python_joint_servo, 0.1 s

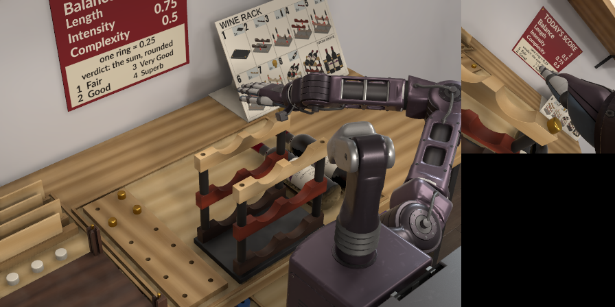R joints 126 66 -122 110 -120 49 -122, 564 -277 270, 30 0 -95, 95 0 30, 26, tips 47 87 63, 23 122 80, 4 129 86, -15 122 82, -33 103 72. Torso joints 682. Base. Camera -443 645 1209, 62 -50 -61, -64 -77 -1
arm.servo_j([2.198, 1.143, -2.121, 1.914, -2.088, 0.856, -2.131])
arm.gripper.move(0.026)
arm.move_thumb(0.047, 0.087, 0.063)
arm.move_index(0.023, 0.122, 0.080)
arm.move_middle(0.004, 0.129, 0.086)
arm.move_ring(-0.015, 0.122, 0.082)
arm.move_little(-0.033, 0.103, 0.072)
torso.move(0.682)
base.move(0.000, 0.000, 0.000)

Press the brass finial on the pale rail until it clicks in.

arm.servo_j([2.149, 1.219, -2.111, 1.957, -2.281, 0.784, -2.046])
arm.gripper.move(0.025)
arm.move_index(0.022, 0.122, 0.080)
arm.move_little(-0.034, 0.104, 0.070)
